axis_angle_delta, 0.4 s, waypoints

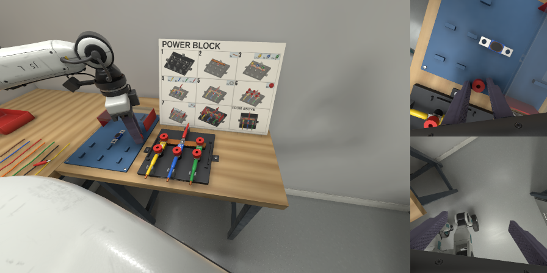R 331 -328 186, 0 0 -100, -36 -93 0, 128. L 347 387 27, 0 0 -100, 67 74 0, 34. Base. Camera 143 34 365, 63 30 -71, 43 -90 0

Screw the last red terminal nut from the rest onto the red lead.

right position: 0.0 0.0 0.0
left position: 0.0 0.0 0.0; gripper: 0.0
base: 0.0 0.0 0.0
